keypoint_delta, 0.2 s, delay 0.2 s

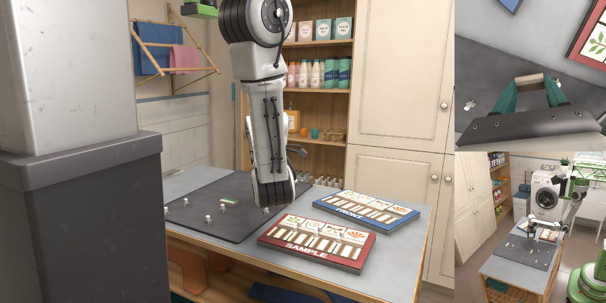R 154 405 1079, 0 100 0, -7 0 -100, 55. Base. Camera 472, 0 24 97, 100 2 0

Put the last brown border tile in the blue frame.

R614501462486500493520499505 B500500500
